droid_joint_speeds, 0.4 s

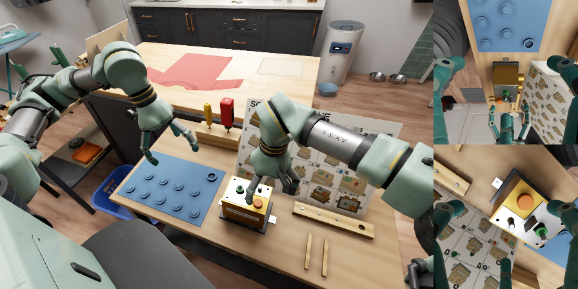R joints 92 14 -94 96 -121 102 116, 478 3 160, 1 2 -100, -41 91 1, 120, tips 0 -68 147, 59 34 147, -59 34 147. L joints 77 64 -60 130 -117 111 76, 384 247 237, 8 -27 -96, 68 72 -14, 119, tips 0 68 147, 58 -34 147, -59 -34 147. Torso joints 447. Base. Camera 178 -125 651, 49 49 -72, 64 -76 -8

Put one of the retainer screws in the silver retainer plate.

[-0.03, 0.20, -0.13, -0.27, 0.09, -0.15, -0.78, 0.36, 0.000, 0.020, 0.001, -0.033, -0.019, 0.001, 0.032, -0.018, 0.001, 0.00, 0.01, 0.00, 0.00, 0.00, -0.01, -0.01, 0.25, 0.000, -0.001, 0.001, -0.013, 0.008, 0.001, 0.011, 0.007, 0.001, 0.000, 0.000, 0.000, 0.000]
